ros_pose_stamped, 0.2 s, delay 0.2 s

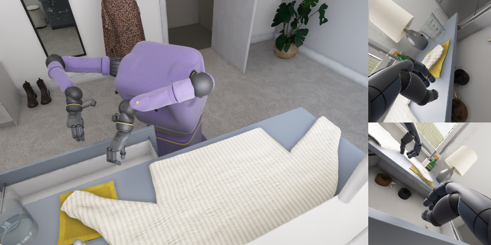R 622 -154 244, 29 17 -94, 80 49 34, 9, tips 17 28 105, 26 53 107, 7 53 107. L 677 98 268, 16 15 -98, -99 3 -16, 17, tips 17 -24 105, 26 -57 107, 7 -57 107. Camera 1089 564 963, -68 -30 -67, -39 92 -3
right_pose: {position: {x: 0.6221, y: -0.1541, z: 0.2436}, orientation: {x: 0.481, y: 0.860, z: 0.149, w: 0.086}}
right_gripper: {position: 0.0091}
right_thumb: {thumb_x: 0.0168, thumb_y: 0.0279, thumb_z: 0.1053}
right_index: {index_x: 0.0263, index_y: 0.0526, index_z: 0.1066}
right_middle: {middle_x: 0.0072, middle_y: 0.0526, middle_z: 0.1066}
left_pose: {position: {x: 0.6766, y: 0.0976, z: 0.2678}, orientation: {x: -0.697, y: 0.709, z: -0.003, w: 0.109}}
left_gripper: {position: 0.0168}
left_thumb: {thumb_x: 0.0167, thumb_y: -0.0242, thumb_z: 0.1054}
left_index: {index_x: 0.0263, index_y: -0.0566, index_z: 0.1066}
left_middle: {middle_x: 0.0072, middle_y: -0.0566, middle_z: 0.1066}

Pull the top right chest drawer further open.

right_pose: {position: {x: 0.6222, y: -0.1542, z: 0.2439}, orientation: {x: 0.481, y: 0.860, z: 0.149, w: 0.087}}
right_gripper: {position: 0.0092}
right_thumb: {thumb_x: 0.0166, thumb_y: 0.0279, thumb_z: 0.1052}
right_index: {index_x: 0.0263, index_y: 0.0521, index_z: 0.1069}
right_middle: {middle_x: 0.0072, middle_y: 0.0522, middle_z: 0.1069}
left_pose: {position: {x: 0.6454, y: 0.0726, z: 0.2640}, orientation: {x: -0.652, y: 0.742, z: 0.068, w: 0.138}}
left_thumb: {thumb_x: 0.0162, thumb_y: -0.0240, thumb_z: 0.1054}
left_index: {index_x: 0.0263, index_y: -0.0567, index_z: 0.1060}
left_middle: {middle_x: 0.0072, middle_y: -0.0569, middle_z: 0.1065}
